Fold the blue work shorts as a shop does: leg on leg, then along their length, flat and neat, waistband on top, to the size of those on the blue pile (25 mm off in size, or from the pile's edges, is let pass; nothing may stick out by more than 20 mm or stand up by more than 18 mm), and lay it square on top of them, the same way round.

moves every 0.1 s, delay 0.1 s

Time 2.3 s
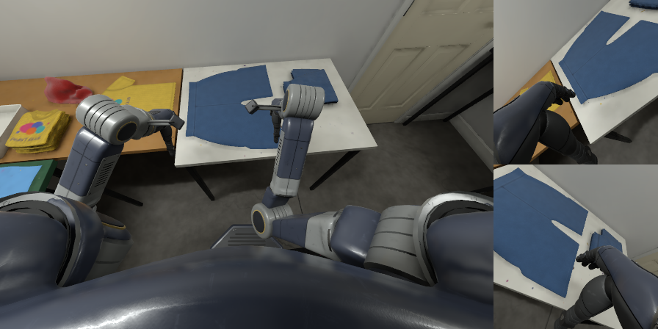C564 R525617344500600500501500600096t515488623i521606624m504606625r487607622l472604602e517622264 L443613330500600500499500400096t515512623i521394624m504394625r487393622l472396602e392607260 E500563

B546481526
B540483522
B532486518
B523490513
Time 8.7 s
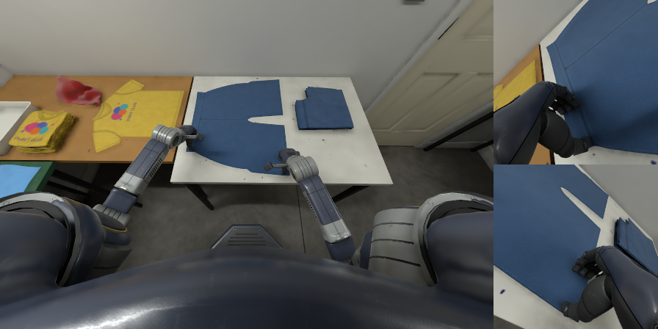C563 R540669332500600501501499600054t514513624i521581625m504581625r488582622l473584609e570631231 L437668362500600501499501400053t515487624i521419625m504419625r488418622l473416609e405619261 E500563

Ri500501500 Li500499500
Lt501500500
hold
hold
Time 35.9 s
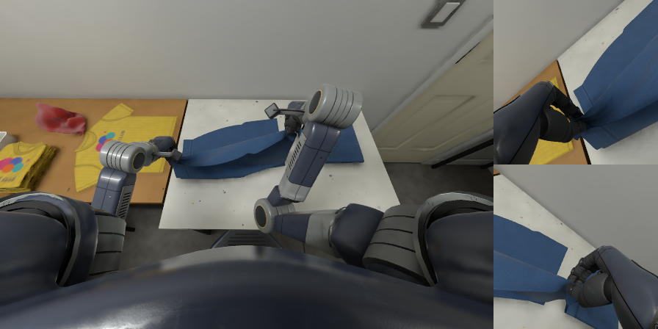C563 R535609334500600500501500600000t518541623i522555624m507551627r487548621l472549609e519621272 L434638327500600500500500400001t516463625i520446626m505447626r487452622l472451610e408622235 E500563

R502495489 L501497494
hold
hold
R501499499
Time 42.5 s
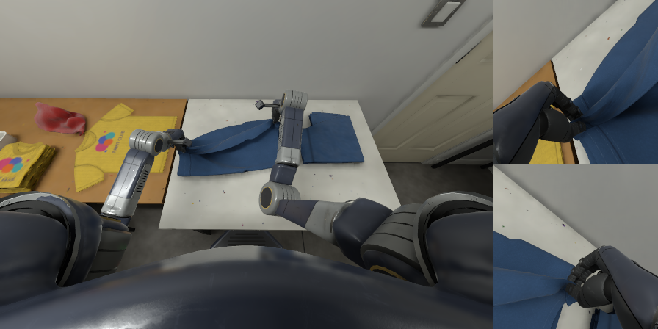C563 R533648380500600500501500600000t518541623i522555624m507551627r487548621l472549609e523619281 L433655348500600500499500400001t516463625i520446626m505447626r487452622l472451610e408623249 E500563

R501513508 L500508504
R500512507 L500507503
R500511507 L500506503
R501509506 L501506503
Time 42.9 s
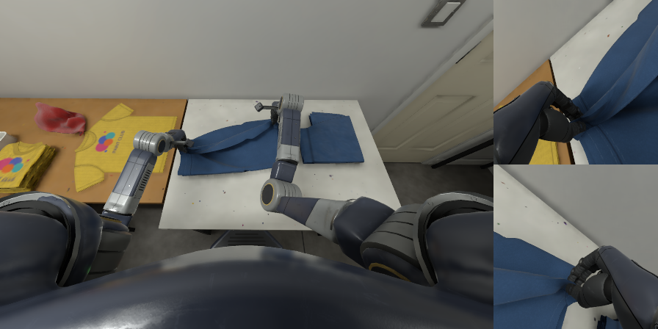C563 R533654384500600500501500600000t518541623i522555624m507551627r487548621l472549609e524618283 L432659350500600500499500400001t516463625i520446626m505447626r487452622l472451610e408623250 E500563

R501508505 L500506502
R501508504 L500504501
R501506502 L500503501
R501503501 L500502501
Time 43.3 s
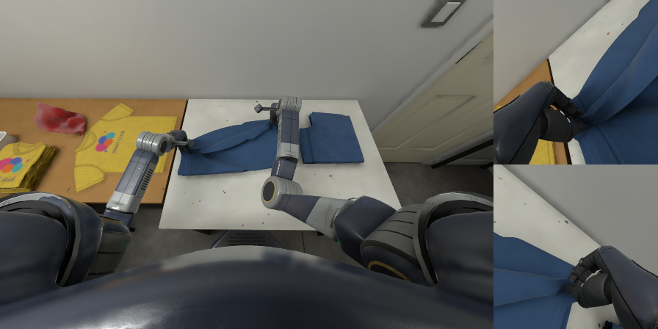C563 R533658387500600500501500600000t518541623i522555624m507551627r488548621l472549609e525618284 L432661352500600500499500400001t516463625i520446626m505447626r487452622l472451610e409623251 E500563

hold
hold
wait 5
R501501499 L501500498
R501504499 L501501498
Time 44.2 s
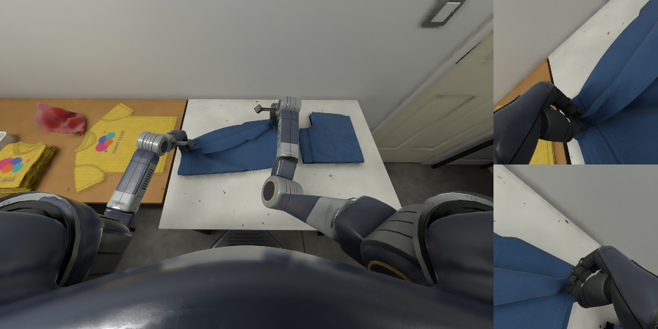C563 R533659387500600500501500600000t518541623i522555624m507551627r488548621l472549609e525618285 L432662352500600500499500400001t516463625i520446626m505447626r487452622l472451610e409623251 E500563

R502506499 L501502498
R502507500 L501504497
R501508500 L501504497
R501507499 L501503498
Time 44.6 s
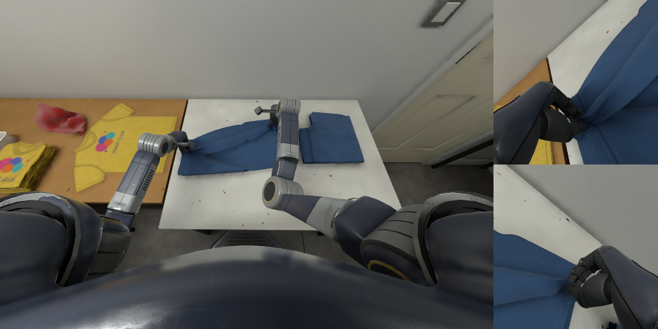C563 R533661387500600500501500600000t518541623i522555624m507551627r487548621l472549609e526618284 L432663351500600500499500400001t516463625i520446626m505447626r487452622l472451610e409623251 E500563

R502506499 L501503498
R502505500 L501502498
L500501498499500500500
hold
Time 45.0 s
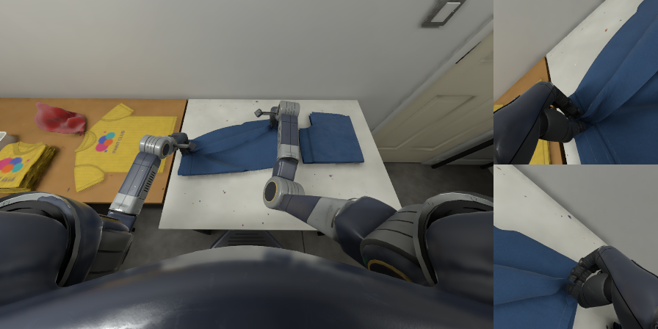C563 R534664388500600500501500600000t518541623i522555624m507551627r487548621l472549609e526618284 L433664351500600501499501400001t516463625i520446626m505447626r487452622l472451610e410624250 E500563

hold
hold
Rt500523489i498490496m498492495r499503501l499504501 Lt503469486i499517493m499507496r500497501l499497501
Rt498500499i499507501m498509500r499517503l497517503 Lt500493496i501494500m498490500r499485502l496483503
Rt497473502i499524502m498531500r498534502l499532502 Lt500522500i503473500m499472501r498468502l499471502
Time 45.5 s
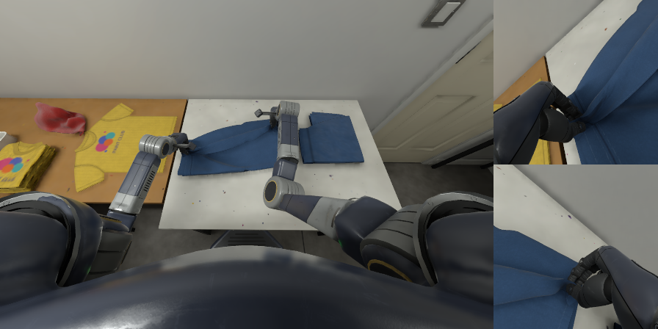C563 R534664388500600500501500600000t518541623i521556624m505551626r487550622l471552610e527618284 L432665351500600500499500400002t515463625i517445626m504446626r487450622l471449610e410624250 E500563

Rt498464502i500529501m499536500r499531500l500532499 Lt500532500i503468499m500469500r500462499l502465498
Rt499467501i500525500m500526499r502519498 Lt500535500i501474498m501479499r501475498l504478497
Rt500484499m500512498r502510498l502510497 Lt500518498m500488498l502487497
Rr501507499l502507498 Lt500506499m500495499r501497499l501495498
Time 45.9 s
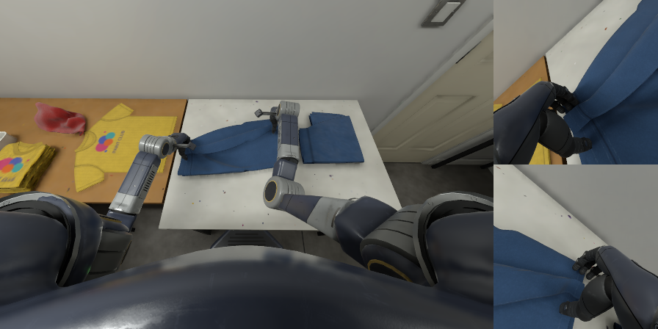C563 R534665388500600500501500600065t515507625i521587626m504587626r487584623l471585611e527618284 L432665351500600500499500400065t515494625i521413626m504415626r487412622l472413610e410624250 E500563

Rm500501500
hold
hold
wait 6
R500499498502500500500 L501499499502500500500
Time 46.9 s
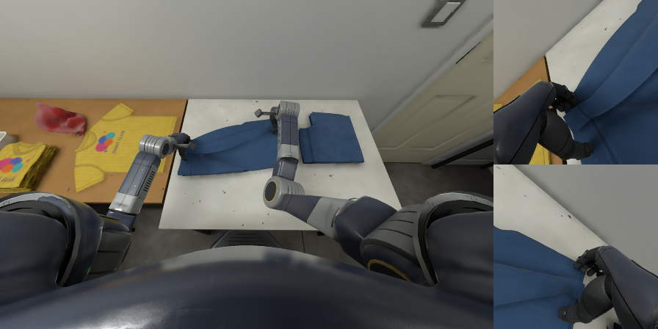C563 R534665388500600500501500600070t515504625i521590626m504589626r487590622l473590609e527618284 L432665351500600500499500400070t515496624i521411625m504411625r487410622l473412610e410624250 E500563

R500499498504500500500 L501498499504500500500
R500498498505500500500 L501497499505500500500
R501498499506500500500 L502497500506500500500
R500498500506500500500 L502498500507500500500
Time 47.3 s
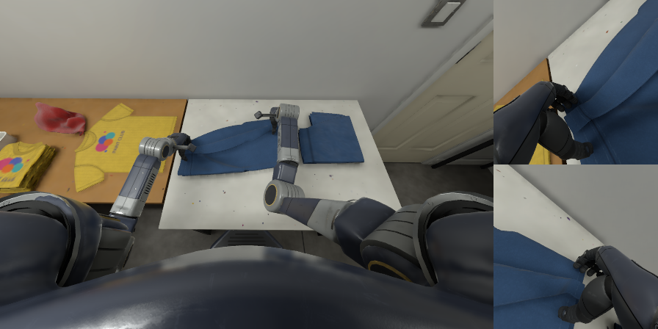C563 R533664388500600505501495600070t515504625i521590626m504589626r487590622l473590609e527620282 L432664351500600504499504400070t515496624i521411625m504411625r487410622l473412610e412625247 E500563

R500499500507500500500 L501498501507500500500
R500499501508500500500 L502498502508500500500
R500499501508500500500 L502498503509500500500
R499498502509500500500e500504491 L502498503509500500500
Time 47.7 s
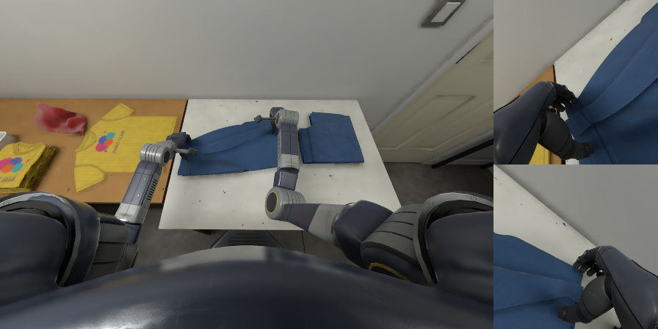C563 R533664389500599515501485599070t515504625i521590626m504589626r487590622l473591609e528623278 L433663352500599515499515401070t515496624i521411625m504411625r487410622l473412610e416627243 E500563

R500499503510500500500 L502498504509500500500
R500499504508500500500 L502499505508500500500
R500500505506500500500 L502499506506500500500
R499500508 L501500509
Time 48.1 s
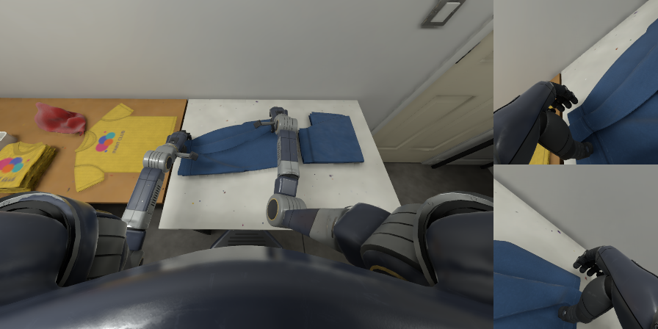C563 R533663391501596528501472596070t515504625i521590626m504589626r487590622l473591609e529625274 L434663355500596528499528404070t515496624i521411625m504411625r487410622l473412610e419628239 E500563

R499500510 L502501512501500500500
R498499513 L503501514
R499500514 L502500515
R499500513 L502499515
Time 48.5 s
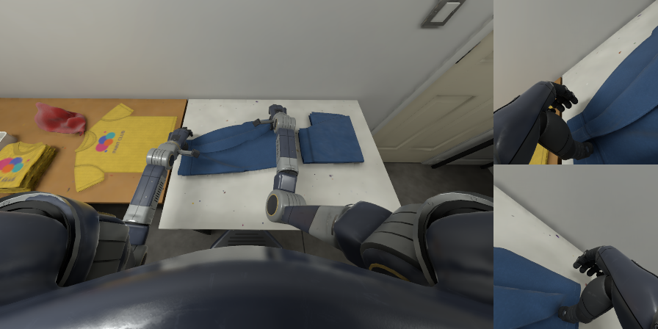C563 R532664396500595531501469595070t515504625i521590626m504589626r487590622l473591609e528623277 L434663361501595531499531405070t515496624i521411625m504411625r487410622l473412610e420629243 E500563

R498499512 L502499514
R498499511 L502499512
R499499511 L502499512
R499499511 L502499512
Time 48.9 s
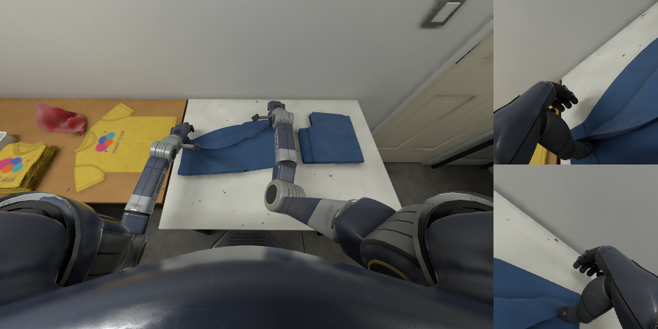C563 R531664401500595530501470595071t515504625i521590626m504589626r487590622l473591609e527619283 L435663367501595530499530405070t515496624i521411625m504411625r487410622l473412610e418628250 E500563

R499499510t500501500 L502499511
R499499509 L502499510t500499500
R499499509 L502499510
R499499508t499501500 L502499510
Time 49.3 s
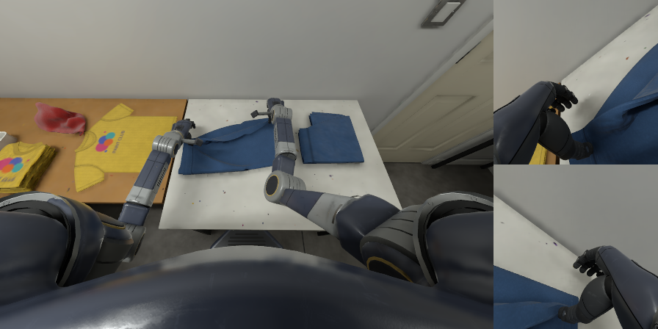C563 R530664406500595530501470595071t515504624i521590626m504589626r487590622l473591609e527616288 L436663373501595531499531405070t515496624i521411625m504411625r487410622l473412610e416626256 E500563

R499499507 L502499509
R499499507 L502499508
R500499506 L502499507
R500500505 L502499506
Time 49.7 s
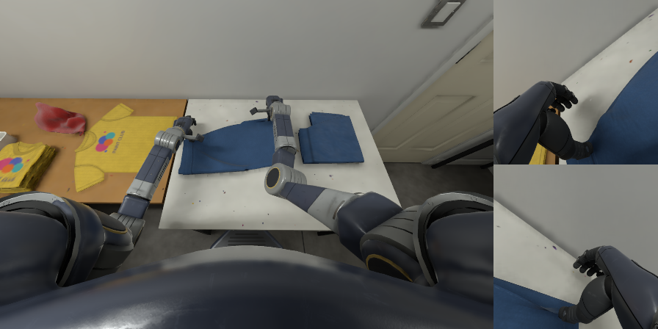C563 R530663410501595531501469595070t514504624i521590626m504589626r487590622l473591609e528613292 L436663377501595531499531405070t515496624i521411625m504411625r487410622l473412610e414625261 E500563

R500500505t500501500 L501498505
R500499504 L501499504
R500499503 L502499503
Rt501500500 L501499501
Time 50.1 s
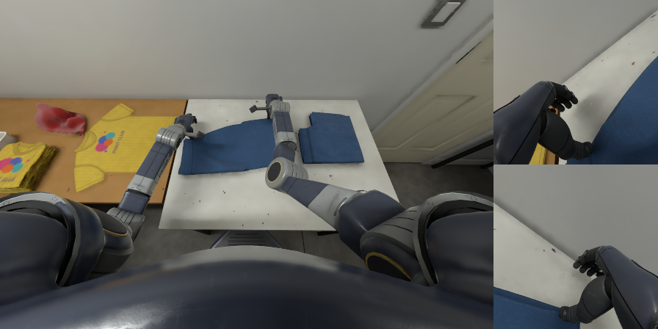C563 R529664413501595531501469595070t514505624i521590626m504589626r487590622l473591609e528611295 L437663380501595531499531405070t515496624i521411625m504411625r487410622l473412610e414624263 E500563

hold
hold
R500495498t500504500i500497500m500496500r500496500l500496500 L501495498t500495500i500505500m500504500r500504500l499501500
R500491498499499500500m500495500 L501491498498500500500t500494500i500504500m500501500r500506500l499502500
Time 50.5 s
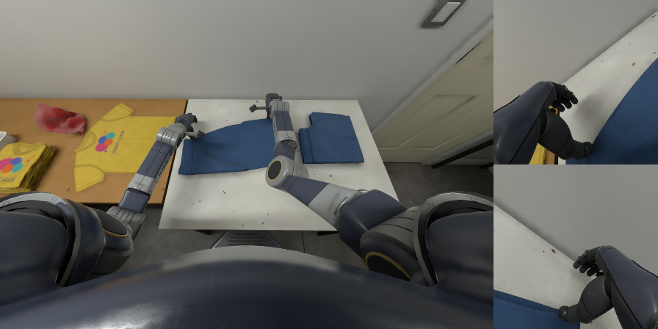C563 R529663413500595531501469595070t515505624i521590626m504589626r487590622l473591609e528610296 L437663380501595531499531405070t515496624i521411625m504411625r487410622l473412610e414624264 E500563

R501489497498498500500i500497500r500496500l500498500 L501488497497500500500t501484500i500508501m500504500r500506500l499502499e492494507
R502488497498498500500t500502500i500500499m500499500r500495500l499499499 L501486496497500500500t500496500i500503500m500502500r500505500l499500499e492494506
R501487497498498499500t500509500i500496500m500498500r500495500l499500499 L502485494496500501500t500503500i501500500m500502500r500499500l500496499e493494505
R501485497498498499500t500502500i500499500m500499500r500497500l499501498 L502484493496500501500i500498500m500501500l500496499e493494506
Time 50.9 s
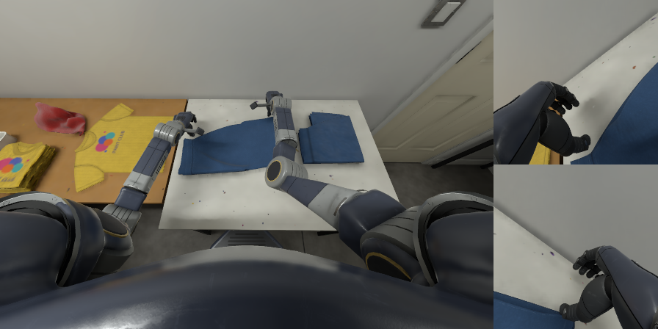C563 R529659413500596528499472596062t515509624i521586625m504585626r487585622l473583611e528610295 L437659379501596527499527404053t516484624i521418626m504415625r488417622l473417610e411622265 E500563

R501486495497497500500t500498500i500498500r500502500l500504499 L503485491496501500500
R501487494497496500500l500505499 L503485489496502500500
R501487494497493499500l500504499 L503485487496504501500
R502487493497490498500l499503499 L505486485496505501500
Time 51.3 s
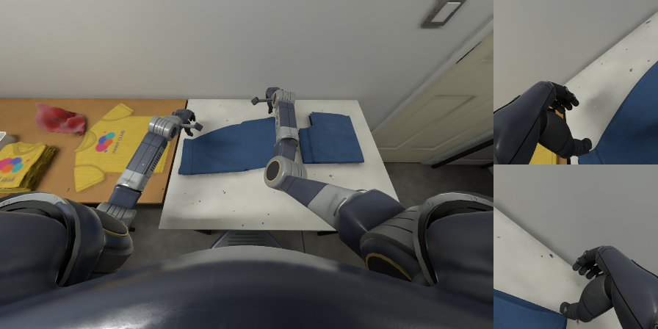C563 R529654411500597525494475597059t515510624i521584625m504584626r487584622l473586610e527610296 L438652376500598521498521402060t515491624i521416626m504415625r487415622l473413609e409620266 E500563

R502487492497490498500e501496504 L506486482496506501500
R502487490496490499500l500500499e500496504 L506486480495507501500
R501487489496489499500l500499500e502497504 L507487477495507500500
R502488489497489498500 L508488475496507500500
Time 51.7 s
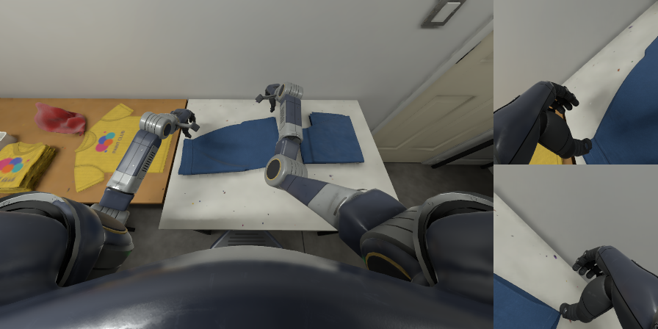C563 R529648408499598519479481596060t515509624i521584625m504584626r487584622l472588609e527609297 L440646368500599515489515402060t515491624i521416626m504415625r487415622l472413609e405618265 E500563

R502489489497489498500 L509488474496507501500
R503490488497490499500 L510489472496506501500e493496493
R503491488497491499500 L510490472496506501500e494497491
R502493487497491499500 L510492471496506500500e497499490
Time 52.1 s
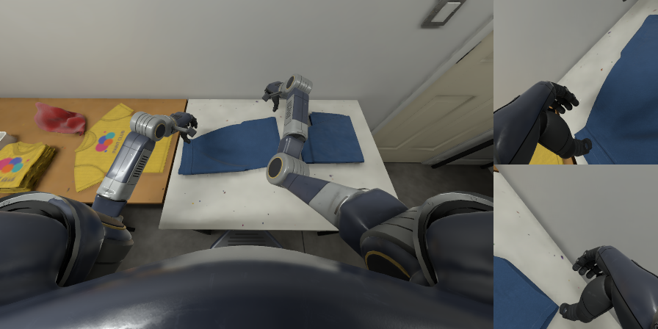C563 R530644403499599515463486592060t515509624i521584625m504584626r487584622l472587609e529609298 L443641357501600509479509403060t515491624i521416626m504415625r487415622l472413609e403618261 E500563

R501494488497491499500 L510494472496505500500
R502495488497492499500 L509495473497505501500
R502495489498493499500 L509496475497505501500
R502497490498494499500 L508497477497504500500
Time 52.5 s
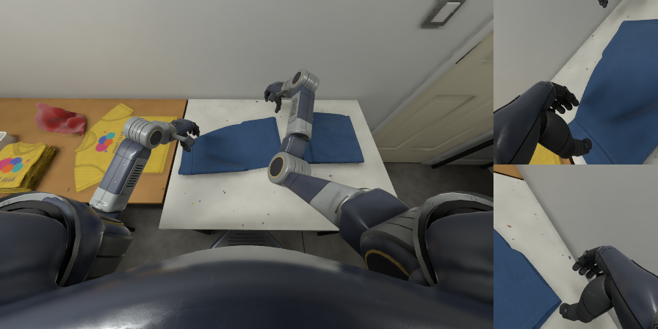C563 R530641398499599510451491587060t515509624i521584625m504584626r487584622l472587609e530609298 L447639344500600504470504405060t515491624i521416626m504415625r487415622l472413609e402618255 E500563

R502498491498495499500 L507497480498503500500
R501498493498496500500 L506498483498503500500
R501499496499498500500 L504499490
hold
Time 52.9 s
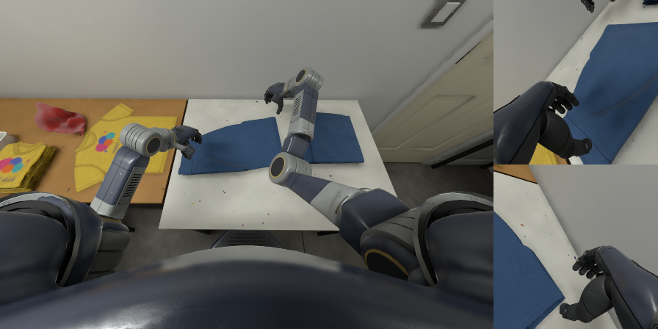C563 R531640394499600507444494583060t515509624i521584625m504584626r487584622l472587609e531609298 L450638336500600501465501406060t515491624i521416626m504415625r487415622l472413609e403619251 E500563

hold
L500500499
hold
hold
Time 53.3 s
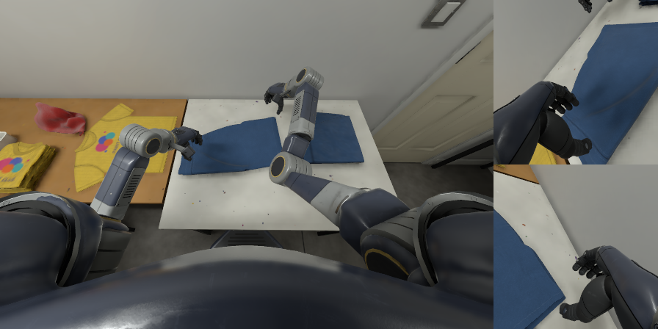C563 R531640394500600507444494582060t515509624i521584625m504584626r487584622l472587609e531609298 L450638335500600500465500406060t515491624i521416626m504415625r487415622l472413609e403619250 E500563

L502499500 B500500502
L504499501500501500500 B500500504
L506499502 B500500507
L508500502500502500500 B500500510
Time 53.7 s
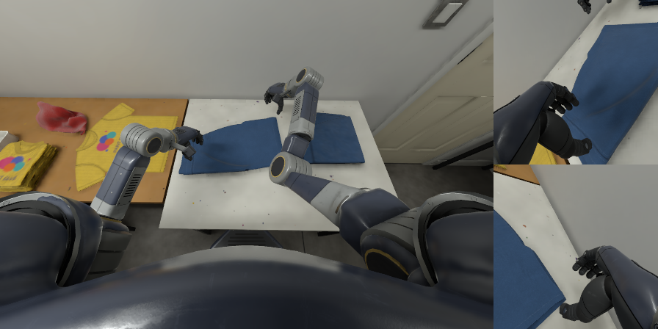C563 R531640394500600507444494582060t515509624i521584625m504584626r487584622l472587609e531609298 L451638336500600500464500407060t515491624i521416626m504415625r487415622l472413609e403619252 E500563

L510500503500503500500 B500500513
L512499504501503500500 B500500515
L514499504501503500500 B500500517
L515499504500504500500 B500500519
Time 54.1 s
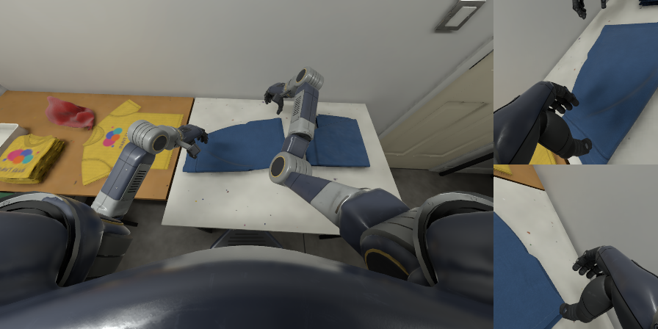C563 R531640394500600507444494582060t515509624i521584625m504584626r487584622l472587609e531609298 L456638337500600501461501408060t515491624i521416626m504415625r487415622l472413609e403619256 E500563

L516499505500504500500e498495519 B500500520
L518499505500504500500 B500500521
L518500505500505500500 B500500522
L518500505500505500500 B500500523
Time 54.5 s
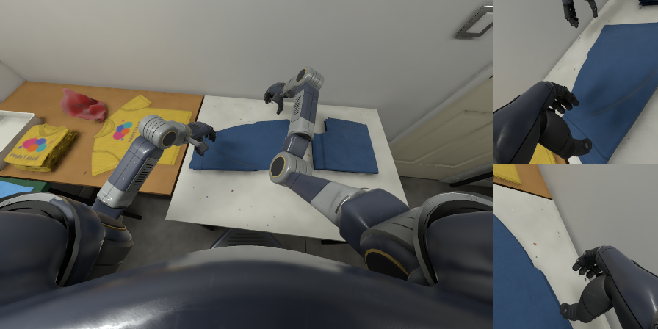C563 R531640394500600507444494582060t515509624i521584625m504584626r487584622l472587609e531609298 L463638340500600500455500411060t515491624i521416626m504415625r487415622l472413609e403617263 E500563

L518499504501504500500 B500500523
L518499504501504500500 B500500522
L517499503500504500500 B500500521
L516500503500504500500 B500500519
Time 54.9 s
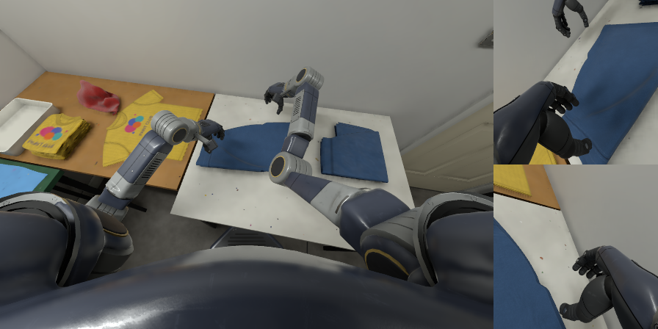C563 R531640394500600507444494582060t515509624i521584625m504584626r487584622l472587609e531609298 L471638342500600501449500414060t515491624i521416626m504415625r487415622l472413609e405616270 E500563

L515500502500504500500 B500500518
L514499502500503500500 B500500516
L512499501501502500500 B500500514
L509499501501502500500 B500500511
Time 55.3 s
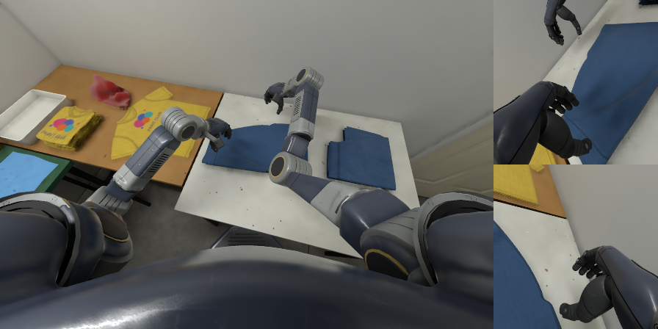C563 R531640394500600507444494582060t515509624i521584625m504584626r487584622l472587609e531609298 L477638344500600500444500417060t515491624i521416626m504415625r487415622l472413609e406615275 E500563

L507499500500502500500 B500500509
L505499500 B500500506
L503500499500501500500
hold
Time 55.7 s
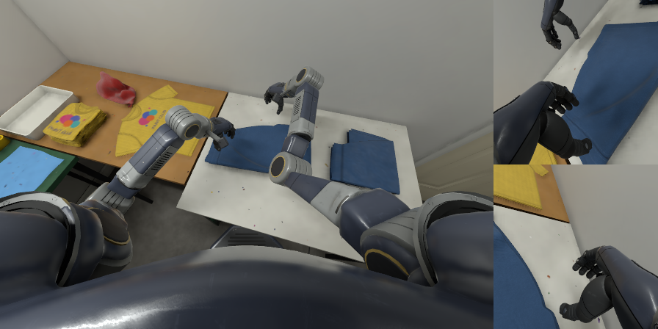C563 R531640394500600507444494582060t515509624i521584625m504584626r487584622l472587609e531609298 L480638344500600500443500418060t515491624i521416626m504415625r487415622l472413609e407615277 E500563

hold
hold
R501501497500497500500
R501502496500494500500
R501503495499492500500
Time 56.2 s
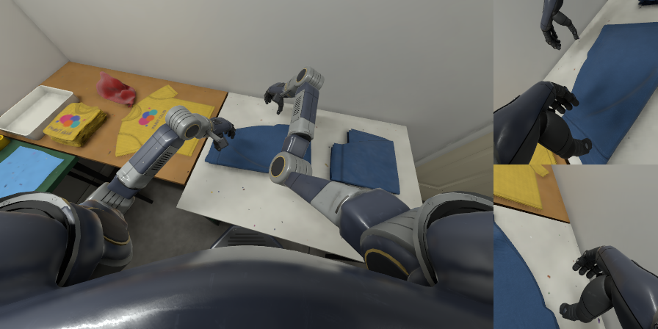C563 R531640394500600507442494581060t515509624i521584625m504584626r487584622l472587609e531609298 L480638344500600500442500418060t515491624i521416626m504415625r487415622l472413609e407615277 E500563

R501504494499491500500
R502505493499490500500
R501506492499488499500
R501506492499487499500
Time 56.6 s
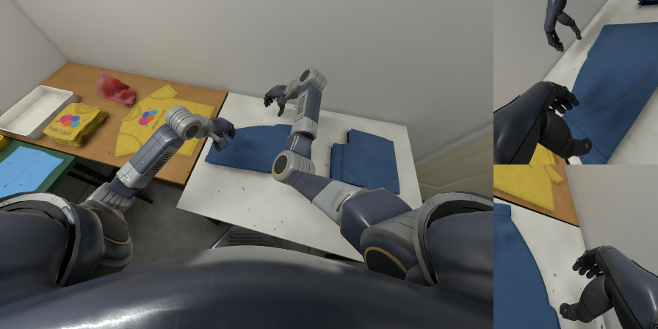C563 R531643392499600506432495573060t515509624i521584625m504584626r487584622l472587609e533609299 L480638344500600500442500418060t515491624i521416626m504415625r487415622l472413609e407615277 E500563

R502506491499486500500
R501506491499485500500
R501507491499485499500
R501507491499485500500
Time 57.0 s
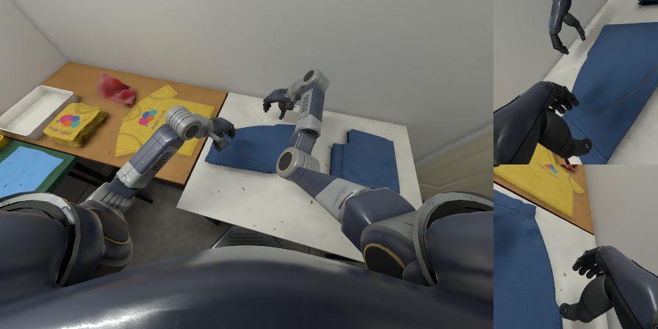C563 R532646388499600504418497557060t515509624i521584625m504584626r487584622l472587609e536608301 L480638344500600500442500418060t515491624i521416626m504415625r487415622l472413609e407615277 E500563

R502506491499486500500
R502506492498487499500
R501506492498488499500
R501505493499489500500
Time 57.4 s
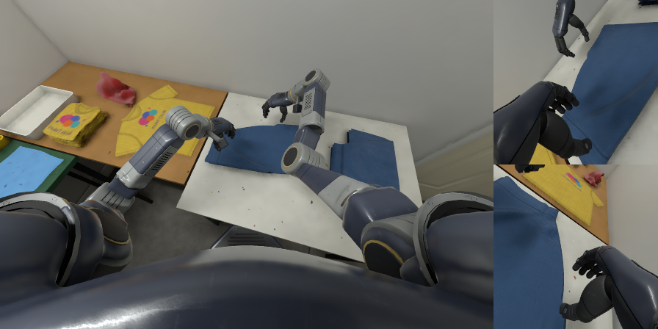C563 R532649385500600502407499538060t515509624i521584625m504584626r487584622l472587609e540606304 L480638344500600500442500418060t515491624i521416626m504415625r487415622l472413609e407615277 E500563

R501504493499490500500
R501503494500492500500
R501503495500494500500
R501501497500496500500
